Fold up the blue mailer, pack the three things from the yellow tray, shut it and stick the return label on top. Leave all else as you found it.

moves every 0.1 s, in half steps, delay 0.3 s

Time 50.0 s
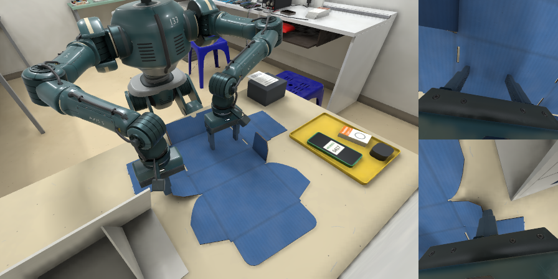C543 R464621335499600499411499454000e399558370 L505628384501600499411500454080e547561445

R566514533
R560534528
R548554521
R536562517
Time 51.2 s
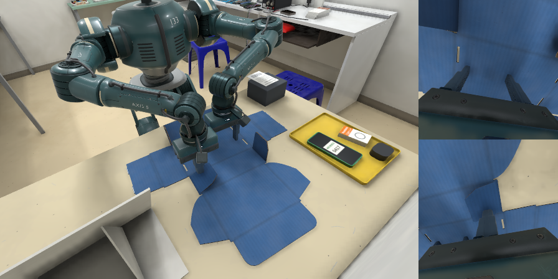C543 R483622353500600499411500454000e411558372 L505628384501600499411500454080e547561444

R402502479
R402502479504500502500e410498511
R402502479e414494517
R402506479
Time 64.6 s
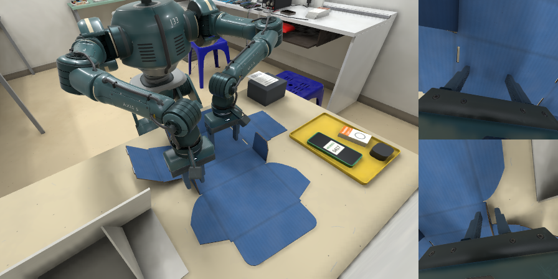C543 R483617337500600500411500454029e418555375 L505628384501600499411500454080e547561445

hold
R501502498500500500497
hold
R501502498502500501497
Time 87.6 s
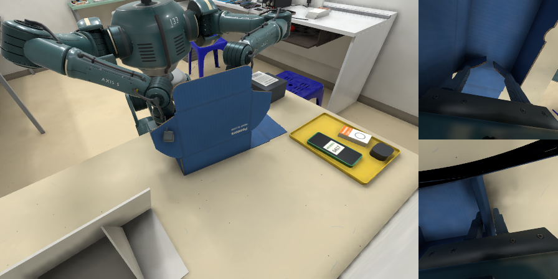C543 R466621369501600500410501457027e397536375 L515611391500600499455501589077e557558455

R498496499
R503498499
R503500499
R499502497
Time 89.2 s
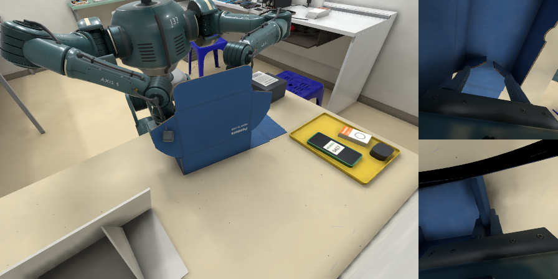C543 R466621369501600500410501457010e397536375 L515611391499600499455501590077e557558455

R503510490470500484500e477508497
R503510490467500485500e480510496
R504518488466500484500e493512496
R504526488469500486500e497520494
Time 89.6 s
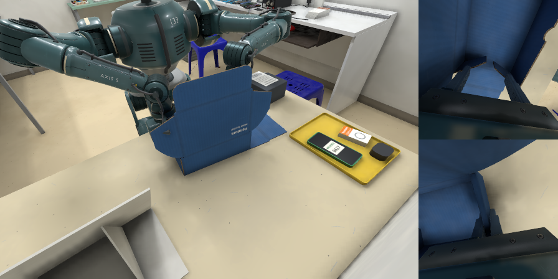C543 R466621369508599485410501457010e395536375 L515611391499600499455501589077e557558455

R504532493482500491500e498532490
R502534496e501536489
R501534498
R500532500
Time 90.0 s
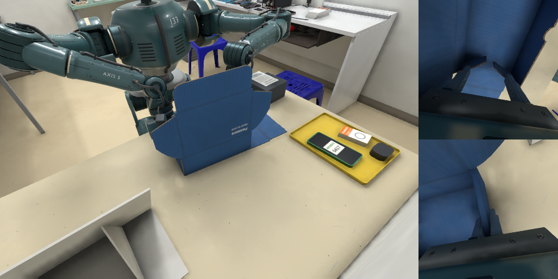C543 R467623367518591462410500457010e392538375 L515611391499600499455501589077e556558455

R500532500
hold
hold
hold
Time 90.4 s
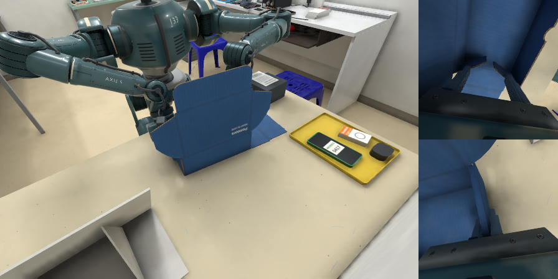C543 R467625367518590461410500457010e392541373 L515611391499600499455501589077e556558455

R501530498499498502500
R501534498498498504500
R501538498497500505500
R501540498497500505500
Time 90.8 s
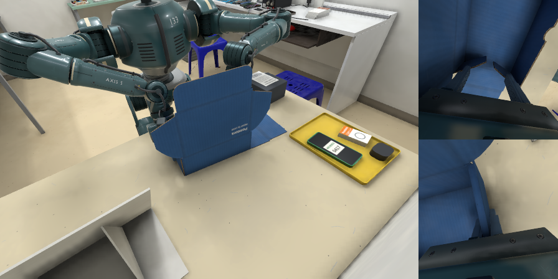C543 R467626367518591462409500458010e392542373 L515611391500600499455501589077e556558455

R501540498
R501540498495500504505
hold
hold
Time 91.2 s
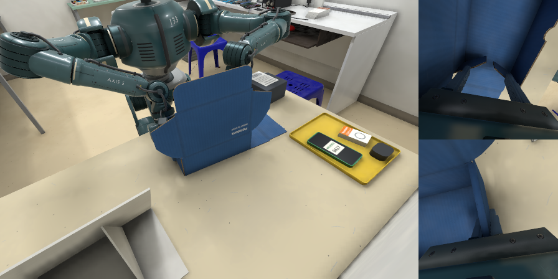C543 R467626367516591461410498457010e393542373 L515611391500600499455501589077e556558455

hold
R503536499497500501504
R503516499500500500500
R504490497504502497500
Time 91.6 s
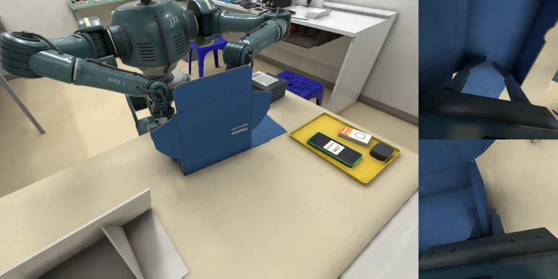C543 R467626367515591461410497457014e394542373 L515611391500600499455501589077e556558455

R502452496511502501500
R500418500521502507500
R499406506528500511500e485460515
R501414507529500513500e495466513
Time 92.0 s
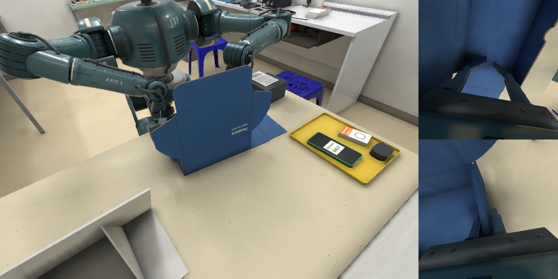C543 R467624367516593465410499457018e392542373 L515611391499600499455501589077e557558455

R500448504519500508500e501482507
hold
R501502498502500501500
hold
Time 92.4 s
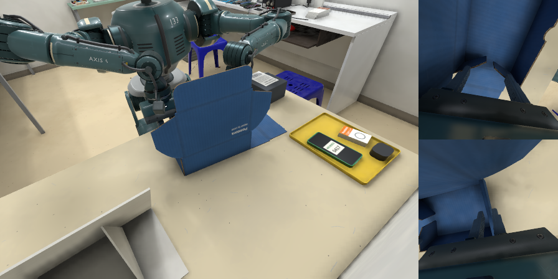C543 R466605368508598485410501457018e389534376 L515611391499600499455501589077e557558455

hold
hold
hold
R503504499
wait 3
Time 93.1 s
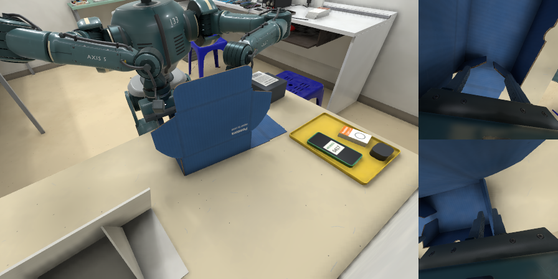C543 R466604369508599486410501457018e389533376 L515611391500600499455501589077e557558455

R526498511514500508500 L503502511
R553496524528498515540 L511480517503498499460
R569506532521498511540 L542476532500480500460
R565522535507500504540 L572484548500458500460
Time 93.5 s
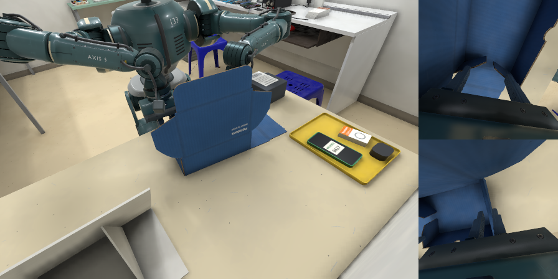C543 R467604369507599487410501457018e389534376 L515611392500600499455500589077e557558455

R544548524500500500540e549518501 L577500546500442500460e541496567
R520574509499500497533e527528496 L569510537500432500460e531498557
R504586502501500498500e516536491 L562518529503428499460e519504549
R501582503 L559520525503426499460
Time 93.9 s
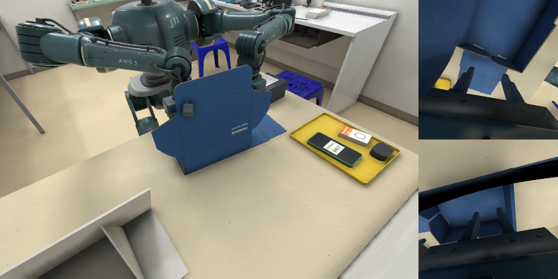C543 R481607376500600500410500457042e405537376 L526607400500600500437500578057e562557463

R502558501 L560522523500426500466
R500536500 L558524522500426500500
R500524500 L556524523500424500500
R498522499 L554530522501426498500
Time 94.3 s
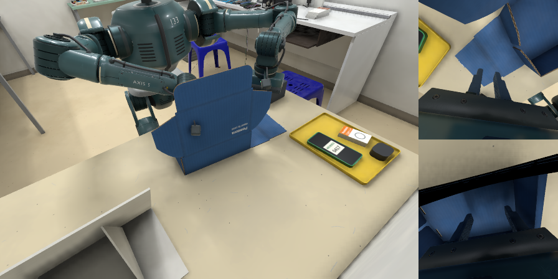C543 R482624377500600501410501457071e410544374 L540611406500600500406500533021e567558475

R498522499 L550554520501432498500e507514529
L543574516500442500500
L527560510500464500500
L508536502
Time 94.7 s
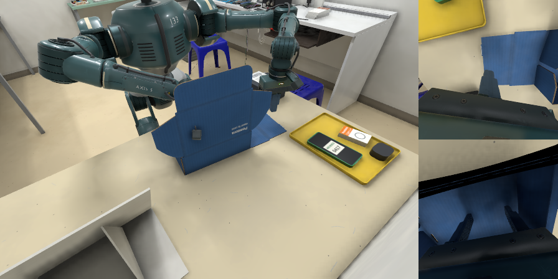C543 R482627376500600499410500457071e411546374 L552617411500600500403500477000e570561483

R498522499 L499524497
L501522498
L501514498
hold
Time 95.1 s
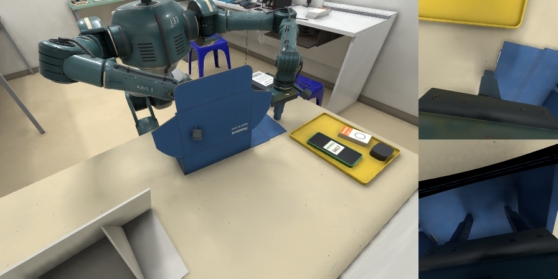C543 R482627376500600499410500457071e412546374 L556628413500600500410500456000e571565486

hold
L496516498
L491516495
L485516494
L480516491
L480514491
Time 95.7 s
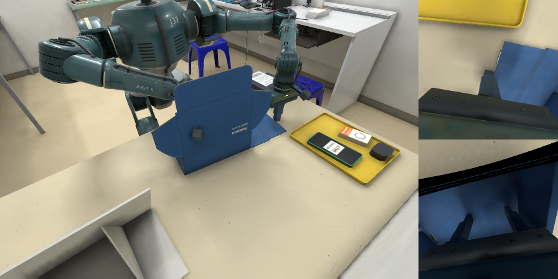C543 R482627376500600499410500457071e412547374 L557629413500600499410500456000e571565486

L481512492
hold
L486508492
L486504492
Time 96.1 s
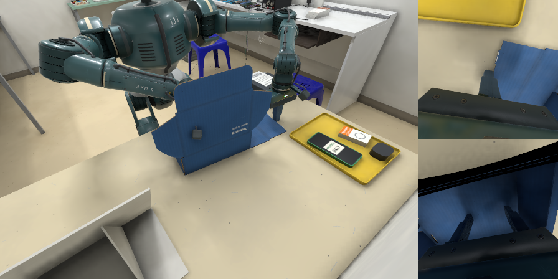C543 R482627376500600499410500457071e412547374 L556629413502600500410501456000e571565485

L486500492
L484492491498502508500
L484484491495502513500
R499522502 L484480491491502520500
L482480491489502526500
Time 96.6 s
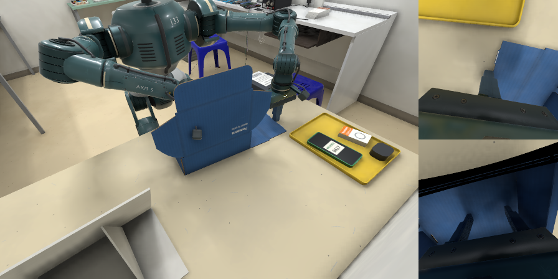C543 R482627376500600499410499457071e412547374 L555628413501600500410501456000e571565485

L481480490486502531500
L477480488484500534500
L474482486483500536500
L468484483482502538500
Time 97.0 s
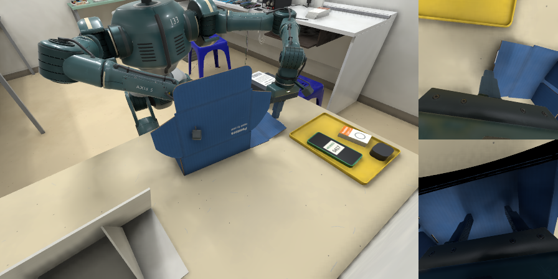C543 R482627376500600499410500457071e411546374 L554624412488599494411486457000e571565488

L465486481481502535500e501506514
L463486480484500530500e501506512
L475492487491500518500
hold
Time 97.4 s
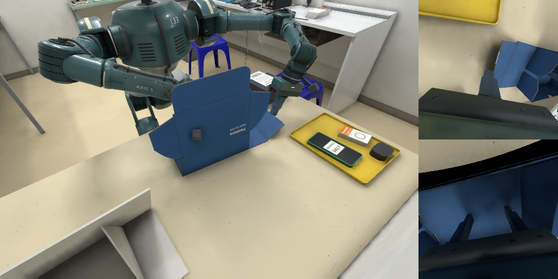C543 R482627376500600499410500457071e412546374 L550620410463591482418459460000e572567494

hold
hold
L497502496501500503500
L483502493500500504500
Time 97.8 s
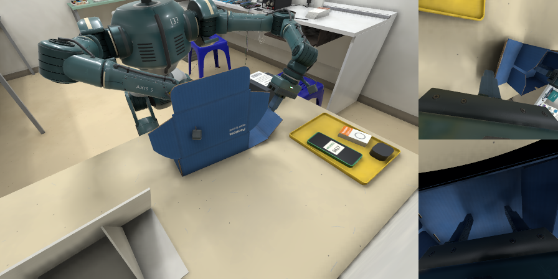C543 R482627376500600499410500457071e412547374 L546618408454586477423449463000e572568496

L468502487496500507500
L469502486493500512500
L479500489493500517510
L484490491493500517509
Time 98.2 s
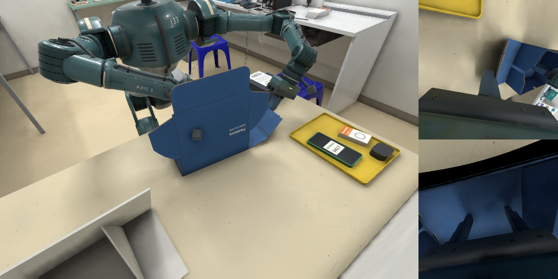C543 R482627376500600499410500457071e412547374 L544618408452585477424447463000e572569495

L482480491491500516522
L481476490491500516500
L477474488494502515525
L470478484497502510500
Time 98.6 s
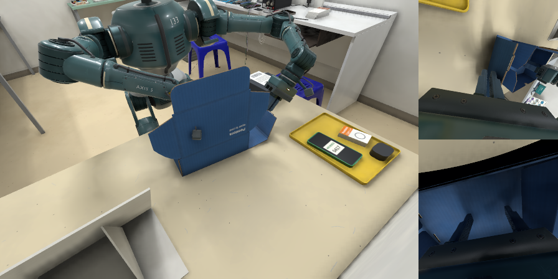C543 R482627376500600499410500457071e412547374 L540616406443578472430437466008e572570496

L465484481497500505521
L463492480497500505500
L465502481497500505520
L463508480e498498478
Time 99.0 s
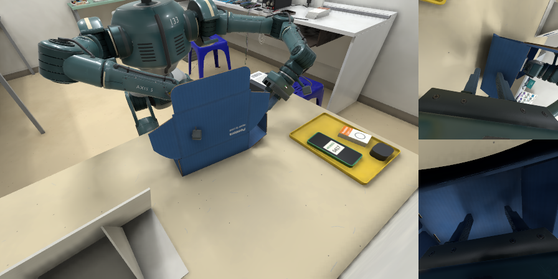C543 R482627376500600499410500457071e412547374 L535611403437571469436430469040e572571495

L463510480501500498516
L465506481503502495500
L467504482506502489500
L468504483507500488500
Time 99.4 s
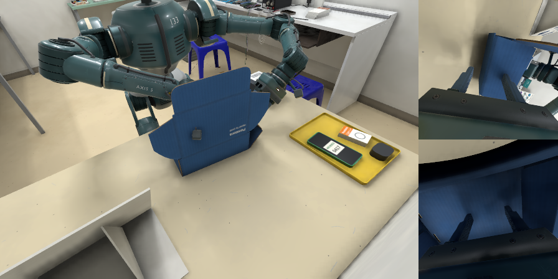C543 R482627376500600499410500457071e412547374 L527611399435569468438428470068e571572492

L468504483508500486495
L469502481509500482500
L467498480512500477491
L467498482511500479500
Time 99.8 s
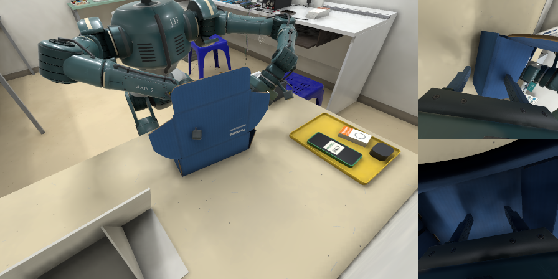C543 R482627376500600499410500457071e412547374 L519611396440575470433433467075e570570486

L468502483510500481497
L479510489512502477500
L492516494515502472500
L497524496515500467497e475466453
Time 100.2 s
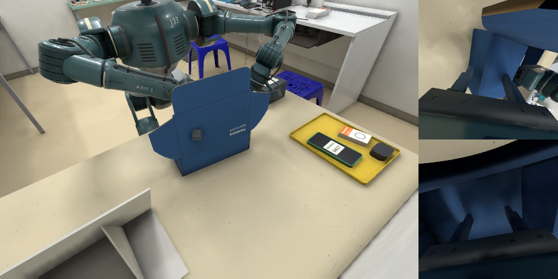C543 R482627376500600499410500457071e412547374 L512610392453585477424447462062e568565475

L501530498515500467491
L504534500517500468500
L506538501516500470490
L512538504514500474500
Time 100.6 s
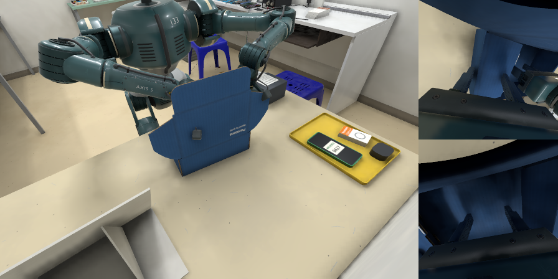C543 R482627376500600499410500457071e412547374 L511613391474596487414471458058e563559465

L515540506511500479490
L519536508507500488490
L520526509503500495488
L517512507
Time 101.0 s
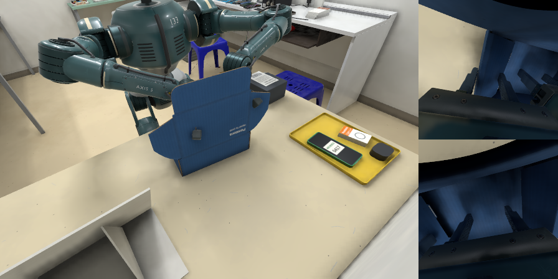C543 R482627376500600499410500457071e412547374 L512620392496600498410495456042e557556456

L517506507503500499479
L513502505
L508502502
L503502499
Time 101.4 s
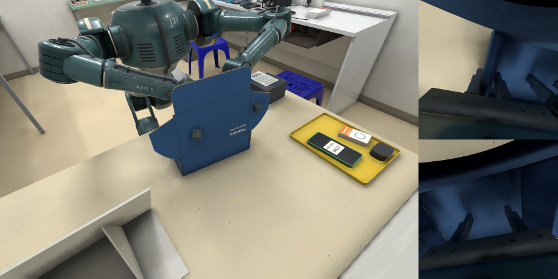C543 R482627376500600499410500457070e412547374 L514623393499600499410499456026e557557455

L501500498
hold
hold
L499502497
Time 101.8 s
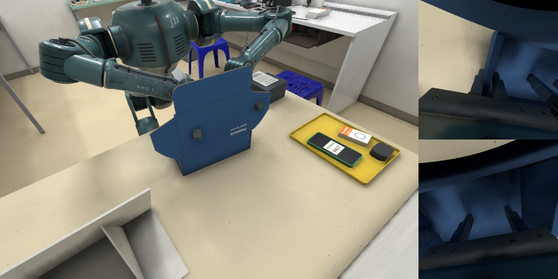C543 R483627376500600499410500457070e412547374 L515623394499600499410498456019e557557456

hold
hold
L507504495501500498510
L515506492
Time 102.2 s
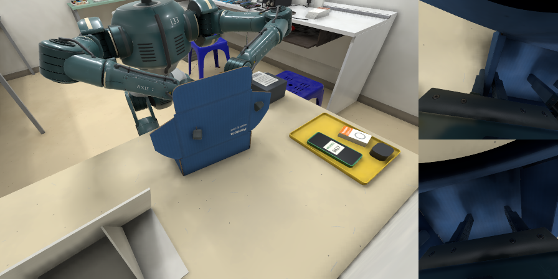C543 R483627376500600499410500457070e412547374 L516622394499600499410499456016e557557456

L518508496
L513504500
L515502501
L513498500501500498480
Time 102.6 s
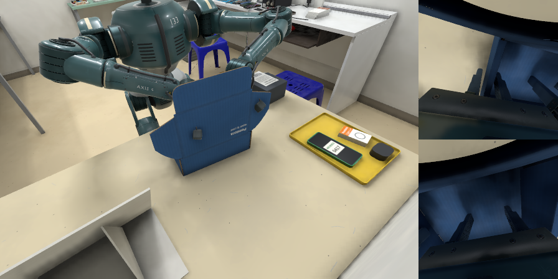C543 R483627376500600499410500457070e412547374 L517623393500600499410499457027e557557456

L509498500
L504498497501498498500
L503500499
L504502497
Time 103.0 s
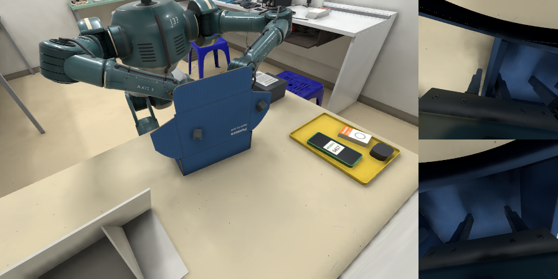C543 R483627377500600499410500457070e412546374 L517623393499600499410498457023e558557457

L501502498
hold
L499502497501500498497
hold
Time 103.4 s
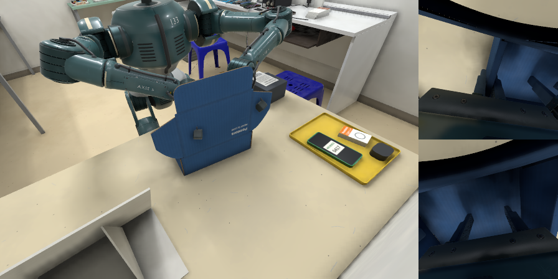C543 R483627377500600499410500457070e412547374 L518622393499600499410499456011e558557456

hold
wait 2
L500498500498500499500
L501496503493500496500
L501500498482500491500e509484516
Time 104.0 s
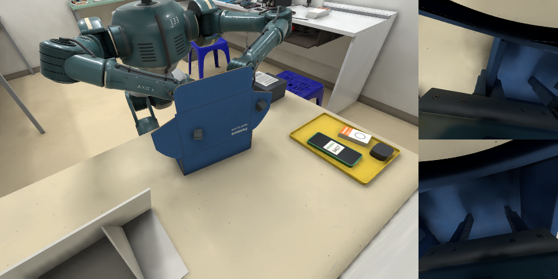C543 R483627377500600499410500457070e412547374 L518623393500600500410500456010e557557456

L503506495473500488500
L503510495469500486500
L503516495467500485500
L503524495467500485500
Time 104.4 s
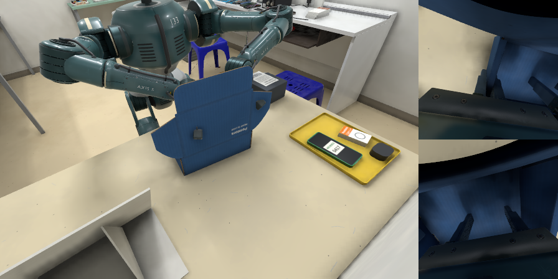C543 R483627377500600499410500456070e412547374 L518622393503600493410500456009e558555458

L502530496471502487500
L500536500481502492500
L499538502
L498538504
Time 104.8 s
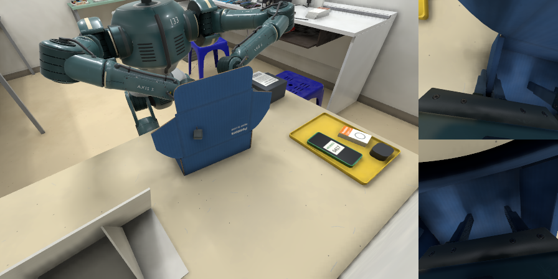C543 R483627377500600499410500456070e412547374 L519623391515594469410500456010e561555461

L498540504
hold
hold
L499536502
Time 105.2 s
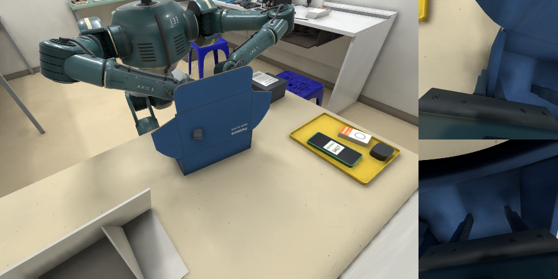C543 R483627377500600499410500456070e412547374 L519626391519590461410500456010e561557462

L499536502
hold
L499542502501502498500
L499546502501502494500
